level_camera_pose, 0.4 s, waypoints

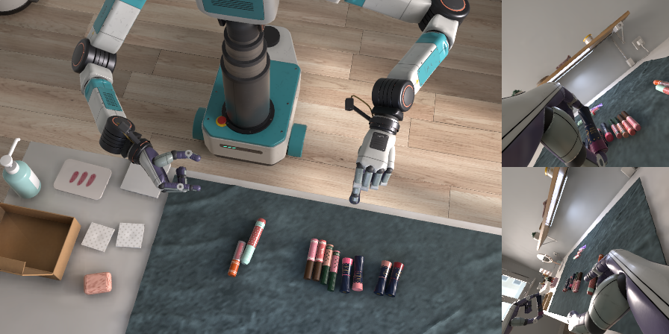R -161 1207 612, 100 -8 -1, 1 25 -97, 32, tips 15 12 122, 15 83 123, 6 37 87, -9 31 78, -18 32 70. L 203 1182 556, -19 84 -51, 25 54 80, 46, tips 15 -2 122, 15 -90 122, 6 -37 86, -8 -31 78, -18 -32 70. Camera 1326, -2 89 46, 100 3 0
R460802403600492499501525403032t500500500i500500500m500500500r500500500l500500500 L551796389481584449525554580046t500500500i500500500m500500500r500500500l500500500

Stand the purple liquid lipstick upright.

R462802403599488499502525403033i500501500m500499500r500500499l501500500 L532796393474583451535556575032t500486499i501515501
